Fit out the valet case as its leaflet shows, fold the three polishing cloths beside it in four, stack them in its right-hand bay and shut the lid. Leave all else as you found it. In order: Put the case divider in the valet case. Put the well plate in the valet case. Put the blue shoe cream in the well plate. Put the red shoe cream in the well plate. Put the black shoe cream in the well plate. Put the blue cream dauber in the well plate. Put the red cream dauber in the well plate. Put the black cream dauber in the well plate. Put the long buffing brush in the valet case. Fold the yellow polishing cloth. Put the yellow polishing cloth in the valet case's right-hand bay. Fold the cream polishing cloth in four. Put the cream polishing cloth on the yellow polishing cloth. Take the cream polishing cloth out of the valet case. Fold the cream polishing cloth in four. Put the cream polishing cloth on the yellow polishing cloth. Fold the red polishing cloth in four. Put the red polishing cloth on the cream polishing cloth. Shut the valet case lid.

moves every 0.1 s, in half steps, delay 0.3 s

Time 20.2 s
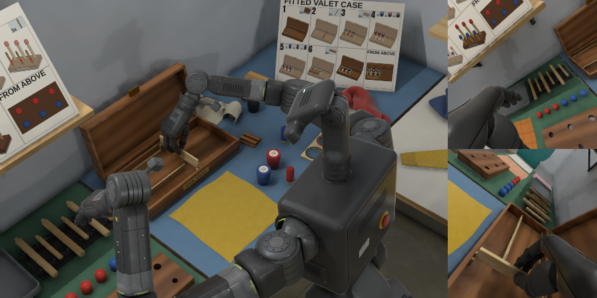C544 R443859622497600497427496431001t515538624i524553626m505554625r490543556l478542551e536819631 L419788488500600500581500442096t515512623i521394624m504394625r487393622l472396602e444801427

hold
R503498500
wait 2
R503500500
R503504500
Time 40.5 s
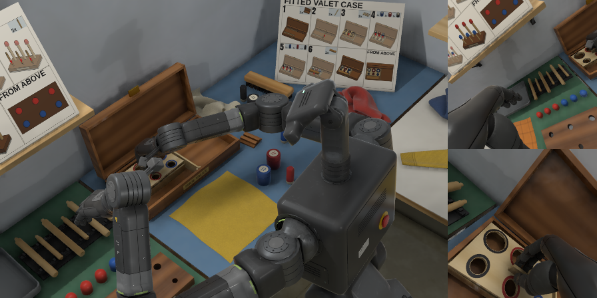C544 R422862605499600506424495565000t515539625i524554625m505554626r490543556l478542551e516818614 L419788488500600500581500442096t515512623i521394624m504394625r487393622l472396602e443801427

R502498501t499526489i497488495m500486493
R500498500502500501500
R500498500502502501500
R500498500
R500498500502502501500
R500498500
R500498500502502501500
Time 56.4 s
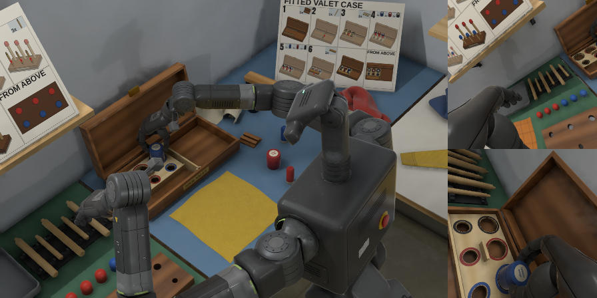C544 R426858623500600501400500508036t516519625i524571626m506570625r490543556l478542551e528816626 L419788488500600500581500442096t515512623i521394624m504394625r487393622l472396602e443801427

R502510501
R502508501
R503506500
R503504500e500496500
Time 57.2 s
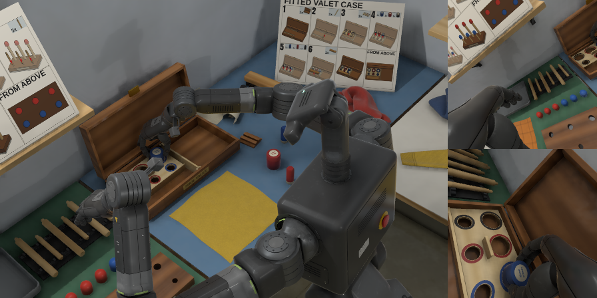C544 R426862623500600501400500508036t516519625i524571626m506570625r490543556l478542551e528818626 L419788488500600500581500442096t515512623i521394624m504394625r487393622l472396602e443801427

Rt500504500i500498500m500498500
Rt500499500i500501500m500501500
Rt501499500i499502500m500501500
Rt500498500i500502500m500502500
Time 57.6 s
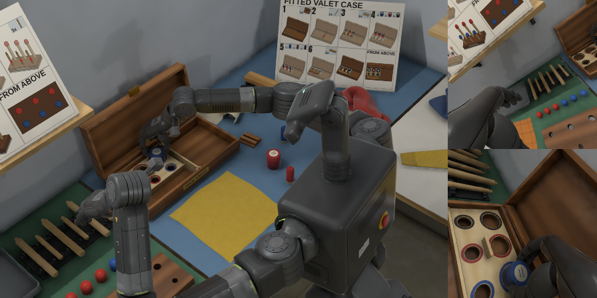C544 R426862623500600501400500508037t515519625i524571626m506571625r490543556l478542551e528817626 L419788488500600500581500442096t515512623i521394624m504394625r487393622l472396602e444801427

Rt500498500i500502500m500502500
R503498500t500495500i500506500m500506500r500499501l500499501
Ri500508500m500508500r500499502l500499504
Rr500498506l500499503
Rr500499504l501499505
Rm500502500l501499504
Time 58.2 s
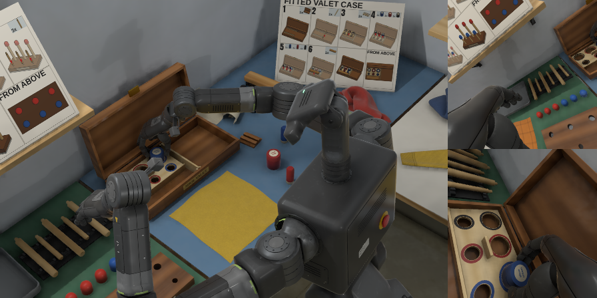C544 R426862623500600501400500508045t515515625i524575626m506575626r490543556l478541551e528817626 L419788488500600500581500442096t515512623i521394624m504394625r487393622l472396602e444801427

Rr500498503l501499504
Rt499500500r500498503
Rm500501500r500499503
hold
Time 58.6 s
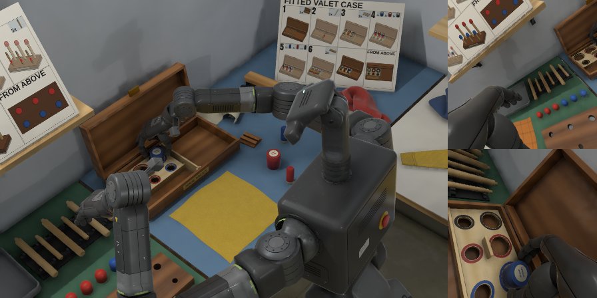C544 R426862623500600501400500508054t516512625i524581626m506580625r490541561l478540557e528817626 L419788488500600500581500442096t515512623i521394624m504394625r487393622l472396602e444801427

Rr500501501
Rr500501501
Rr500501501
R503490500m500502500
R503476500r500500501
R504458501m500501500
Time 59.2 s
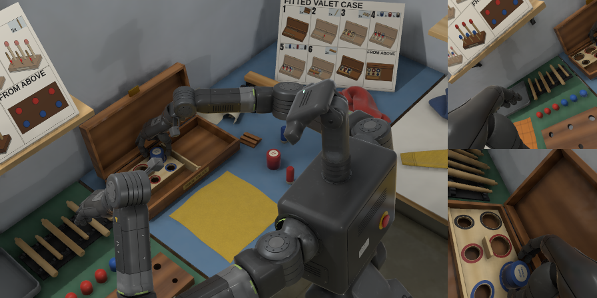C544 R426862623500600501400500508054t515512625i524581626m506581625r490540565l479539559e528818626 L419788488500600500581500442096t515512623i521394624m504394625r487393622l472396602e443801427

R510446500
R527446501m500499500
R552460502
R572478503
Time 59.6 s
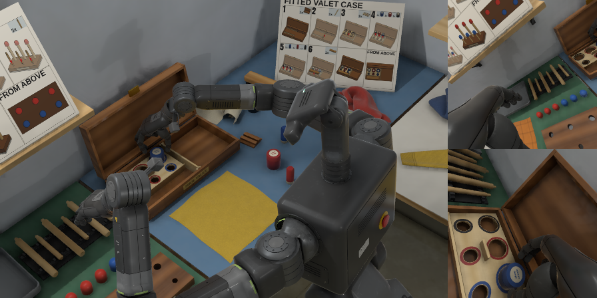C544 R426857623500600501400500508055t515512625i524581626m506583625r490540566l479539559e528816627 L419788488500600500581500442096t515512623i521394624m504394625r487393622l472396602e443801427

R586488501499500502500
R591494500e582502539
R593496502e582498534
R591496500
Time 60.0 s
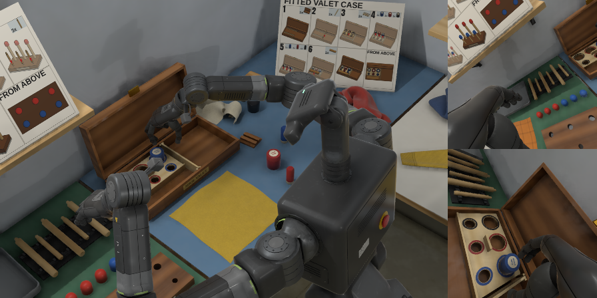C544 R437849624499600502400499509054t515512625i524581626m506582625r490540566l479539559e536813632 L419788488500600500581500442096t515512623i521394624m504394625r487393622l472396602e444801427

R591496500
R593494502
R593496502
R593496502
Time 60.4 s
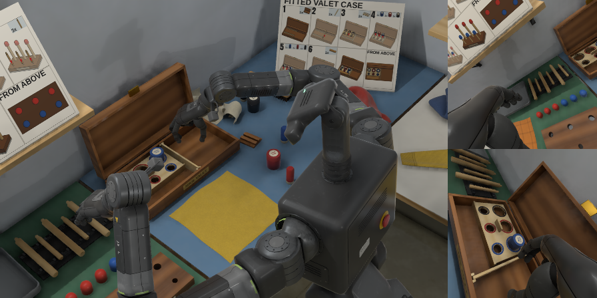C544 R456849624498600502400498509054t515512625i524581626m506582625r490540566l479539559e554814640 L419788488500600500581500442096t515512623i521394624m504394625r487393622l472396602e444801427

R593496502
R592496499500498497500
R591500495500496497500
R589502491498490499500
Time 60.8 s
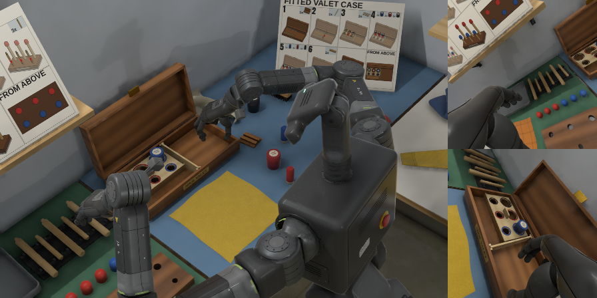C544 R474848624498600502400498509054t515512625i524581626m506582625r490540566l479539559e572813643 L419788488500600500581500442096t515512623i521394624m504394625r487393622l472396602e444801427

R588506488498486499500
R590508486498484499500
R589510484498482499500
R584514484497482498500
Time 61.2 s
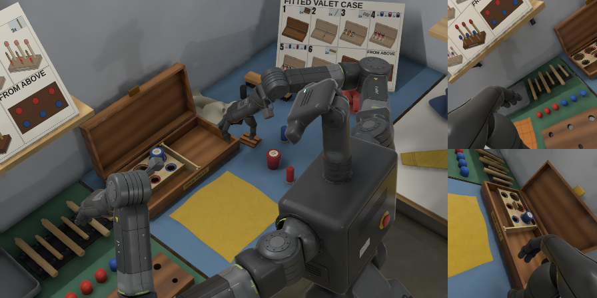C544 R493848623499600501400499504054t515512625i524581626m506582625r490540566l479539559e591811643 L419788488500600500581500442096t515512623i521394624m504394625r487393622l472396602e444801427

R572522486497484498500
R553536491498490499500
R531552496498494499500
R512554497
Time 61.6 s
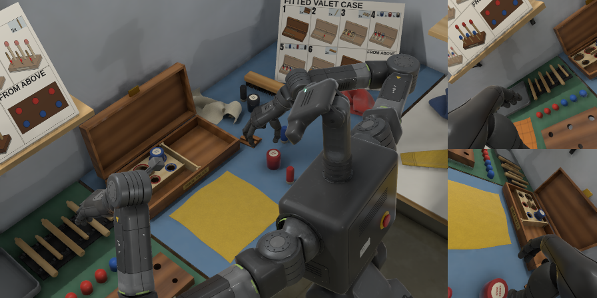C544 R511851620500600501400500492054t515512625i524581626m506582625r490540566l479539559e610806637 L419788488500600500581500442096t515512623i521394624m504394625r487393622l472396602e444801427

R503546500
R500530500
hold
R500502500
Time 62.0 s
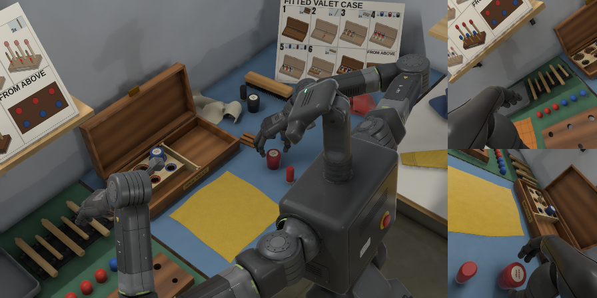C544 R517861619500600500401500488054t515512625i524581626m506582625r490540566l479539559e617804634 L419788488500600500581500442096t515512623i521394624m504394625r487393622l472396602e444801427

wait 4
R499500502
hold
hold
R500498500
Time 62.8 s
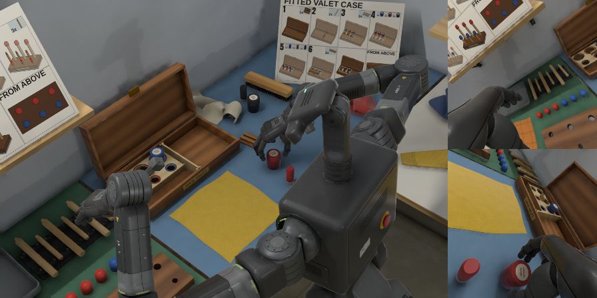C544 R517864619500600500401500488054t515512625i524581626m506582625r490540566l479539559e617805634 L419788488500600500581500442096t515512623i521394624m504394625r487393622l472396602e444801427

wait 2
Rt500505500i500495500m500495500
hold
Ri500495500m500495500
Rt500504499i500494499m500495500
Rt500505499i500494499m500495500
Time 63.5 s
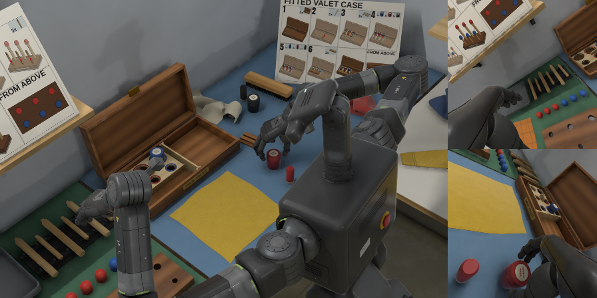C544 R517864619500600500401500488050t515514625i524579626m506579625r490540566l479539559e617805634 L419788488500600500581500442096t515512623i521394624m504394625r487393622l472396602e444801427

Rt500504500i500494500m500495500
Rt500499500i500501500m500498500
Rt501505499i499499499r500500499
Rt501511498i499497499m500496499r500500497l500500498
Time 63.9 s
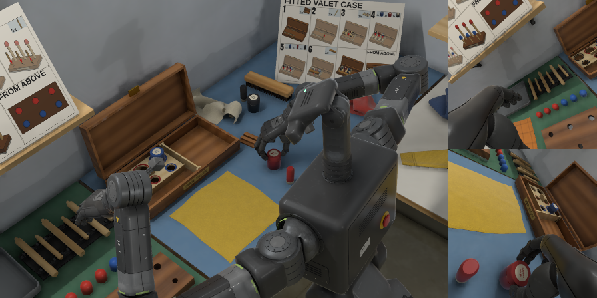C544 R517864619500600500401500488040t515519624i524573625m506574625r490540566l479539559e617805634 L419788488500600500581500442096t515512623i521394624m504394625r487393622l472396602e444801427

Rt501515497i499494499m500494498l501500497
Rr500500497
Rt501514498i500492499m500492498r500500497l501501497
Rr500500497
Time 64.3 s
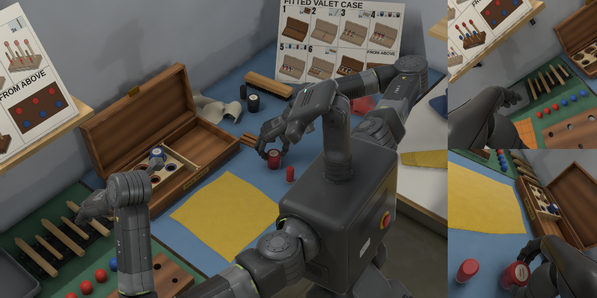C544 R517864619500600500401500488038t515520624i523573625m506573625r490540564l479539558e617805634 L419788488500600500581500442096t515512623i521394624m504394625r487393622l472396602e444801427

Rr500500497l500500498
Rr500500497l500500498
R500498500
R500486500
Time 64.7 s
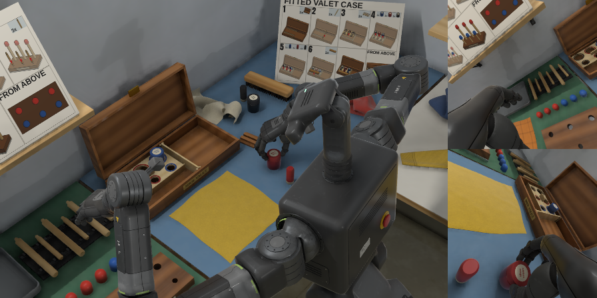C544 R517864619500600500401500488037t515520624i524571625m507572625r490540561l479540555e617805634 L419788488500600500581500442096t515512623i521394624m504394625r487393622l472396602e444801427

R500470500i499494499m499493498r500501498l500501498
R500452500
R497440500
R486438499r499502499l500501499
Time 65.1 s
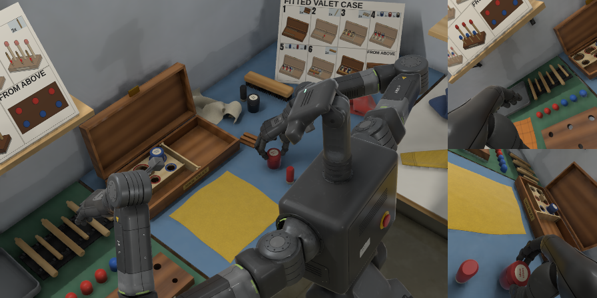C544 R517862619500600500401500488037t515520624i524571625m507572625r490540558l479540553e617805634 L419788488500600500581500442096t515512623i521394624m504394625r487393622l472396602e444801427

R471446498500502500500
R451464494500504500500e446512526
R434480494500504500500e427520532
R421492494500504500500e410524531
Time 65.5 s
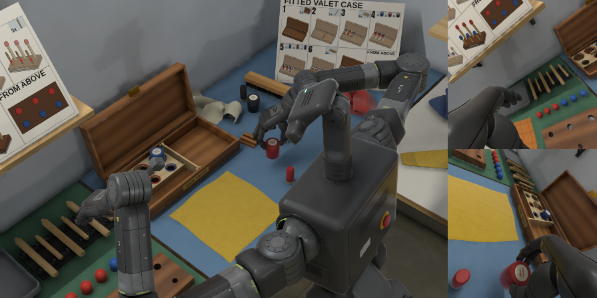C544 R515851619500600500401500488037t515520624i524572625m506572625r490542556l478541551e616804635 L419788488500600500581500442096t515512623i521394624m504394625r487393622l472396602e444801427

R418496491500506500500
R416496490502506501500
R419498490502506501500
R418498491500506500500
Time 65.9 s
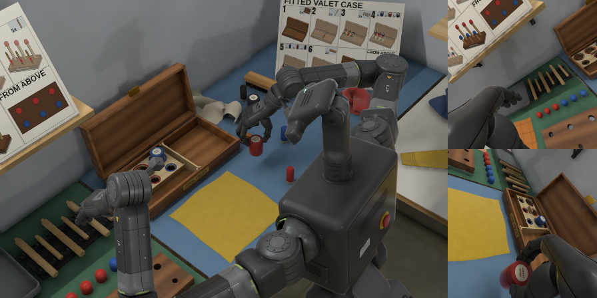C544 R501847617500600500400500491037t515520624i524572625m506572625r490542556l478542551e602807640 L419788488500600500581500442096t515512623i521394624m504394625r487393622l472396602e444801427

R419496493500506500500
R419496493502506501500
R421496491502506501500
R419496490502506501500
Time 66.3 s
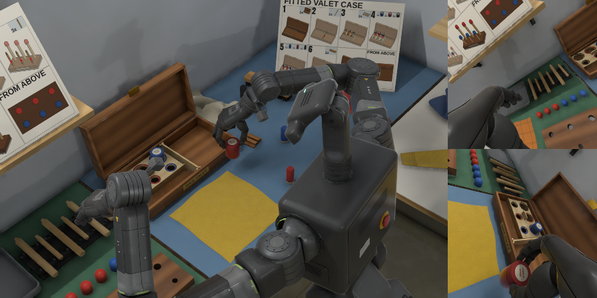C544 R483847615501600499400501495037t515520624i524572625m506572625r490542556l478542551e582812643 L419788488500600500581500442096t515512623i521394624m504394625r487393622l472396602e444801427

R418496491500506503500
R419496493500506503500e422496482
R422496492502506501500e426492480
R421494491502506501500
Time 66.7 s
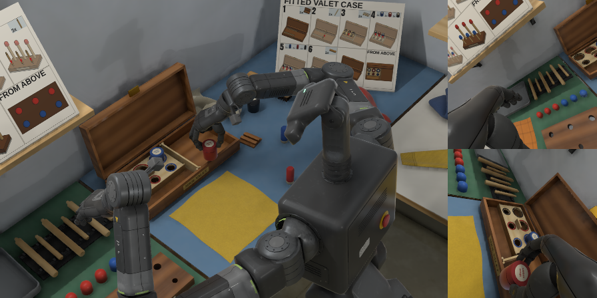C544 R465847613501600500400501500037t515520624i524572625m506572625r490542556l478542551e564814642 L419788488500600500581500442096t515512623i521394624m504394625r487393622l472396602e444801427

R421496491500506500500
R419494493500506503500
R419496493500506503500
R421498494
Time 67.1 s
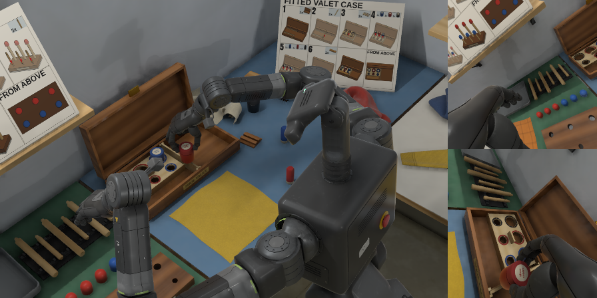C544 R448847612501600500400501504037t515520624i524572625m506572625r490542556l478542551e547813638 L419788488500600500581500442096t515512623i521394624m504394625r487393622l472396602e444801427

R421500497502504501500
R422504502
R425510505
R437518506
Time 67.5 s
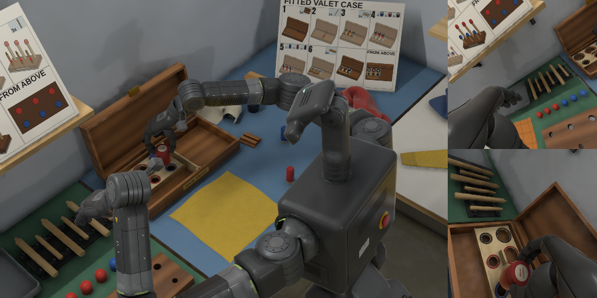C544 R431847610501600500400501507037t515520624i524572625m506572625r490542556l478542551e532812630 L419788488500600500581500442096t515512623i521394624m504394625r487393622l472396602e444801427

R455524505
R478528506
R495526503
R503516502
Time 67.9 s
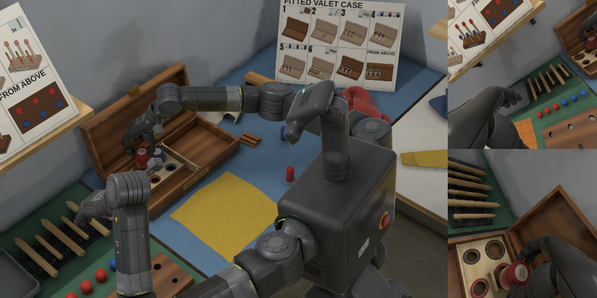C544 R416850611501600500400501508037t515520624i524572625m506572625r490542556l478542551e518811618 L419788488500600500581500442096t515512623i521394624m504394625r487393622l472396602e444801427

hold
hold
hold
Rt500514497i499493499m500493498r500501499
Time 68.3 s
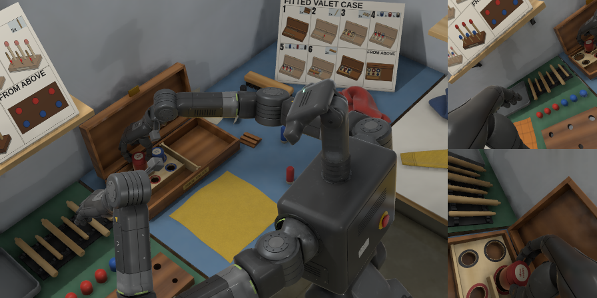C544 R414855611500600500400500508037t515520624i524572625m506572625r490542556l478542551e516813615 L419788488500600500581500442096t515512623i521394624m504394625r487393622l472396602e444801427

hold
R504496501
R506496499
hold
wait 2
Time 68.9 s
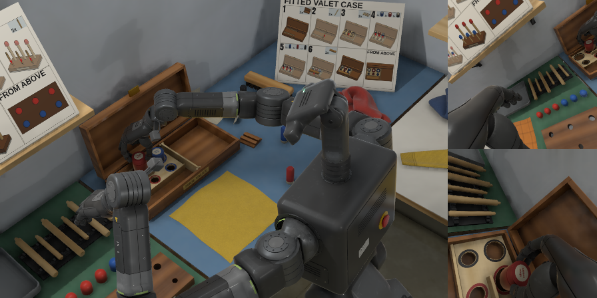C544 R414855611500600500400500508037t514520624i524572625m506572625r490543556l478542551e516813615 L419788488500600500581500442096t515512623i521394624m504394625r487393622l472396602e444801427

R503498500499500502500
R504502498
R506506499497500500500
R503508500
R503510500e500500500
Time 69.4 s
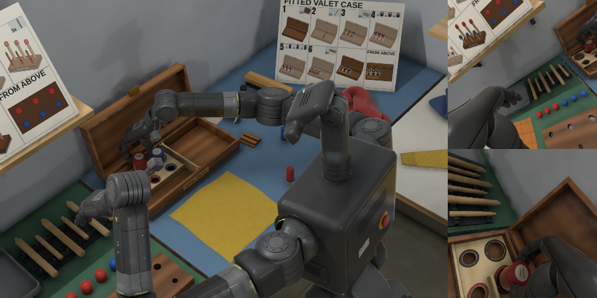C544 R414855611500600500400500508037t514520624i524572625m506572625r490543556l478542550e516813616 L419788488500600500581500442096t515512623i521394624m504394625r487393622l472396602e444801427

R503512500
R504512501
R503512500
R503512500
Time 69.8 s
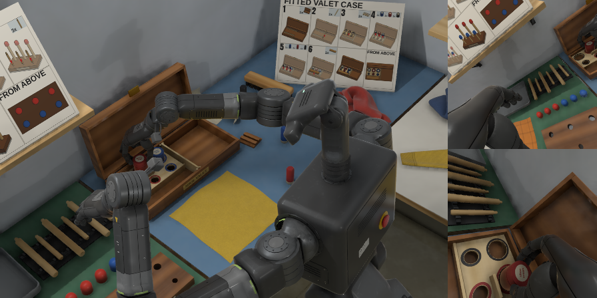C544 R414857611500600499400500508037t514520624i524572626m506572625r490543556l478542550e517814616 L419788488500600500581500442096t515512623i521394624m504394625r487393622l472396602e444801427

R502512501
R502508501
R503504500
hold
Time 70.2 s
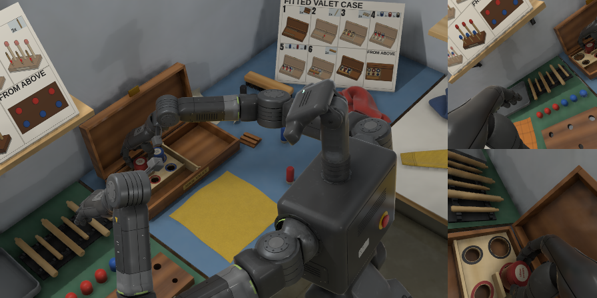C544 R414861611500600499400500508037t514520624i524572625m506572625r490543556l478542550e517816616 L419788488500600500581500442096t515512623i521394624m504394625r487393622l472396602e443801427

Rt502514497
hold
hold
R503498500t501507499i499496499m500497499
